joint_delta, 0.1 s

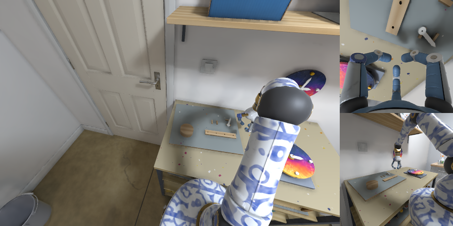R joints 4 36 -17 88 11 58 -20, 551 -142 82, -1 0 -100, 100 -7 -1, 24, tips 0 -20 132, 17 10 132, -17 10 132. Torso joints 523. Base. Camera 16 171 686, 65 17 -74, 25 -97 0

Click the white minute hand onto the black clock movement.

R450519494472512507604499t500501500i500500500m500500500 B500500500
